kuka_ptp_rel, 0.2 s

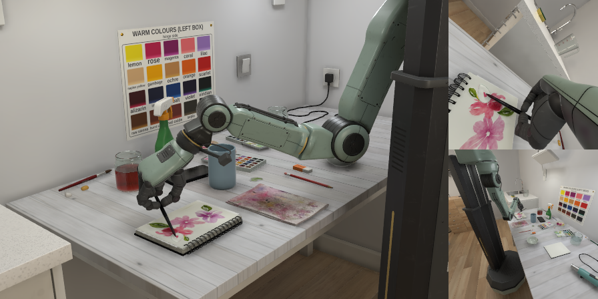R joints -92 17 96 -8 -72 -19, 95 618 61, 33 8 -94, -24 97 0, 0, tips 22 43 128, 25 64 131, 8 53 82, -14 49 73. Torso joints 611. Base. Camera -1018 731 557, 92 -23 -31, -25 -97 -2

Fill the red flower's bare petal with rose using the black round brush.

PTP_REL {A1 -0.95, A2 0.02, A3 0.10, A4 -0.63, A5 -0.25, A6 0.90}
